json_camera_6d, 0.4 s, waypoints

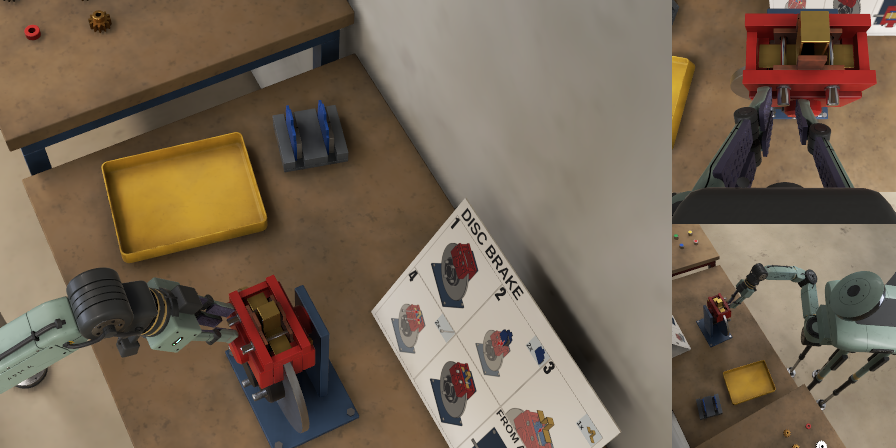R -164 143 1592, 52 18 83, 44 78 -45, 24. Base. Camera 1722, 2 -51 -86
{"arm": {"position": [-0.164, 0.143, 1.592], "rotation": [0.728, -0.601, -0.328, 0.441, 0.778, -0.448], "gripper": 0.024}, "base": [0.000, 0.000, 0.000]}

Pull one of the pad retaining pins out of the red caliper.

{"arm": {"position": [-0.164, 0.142, 1.592], "rotation": [0.728, -0.601, -0.328, 0.441, 0.778, -0.448], "gripper": 0.000}, "base": [0.000, 0.000, 0.000]}
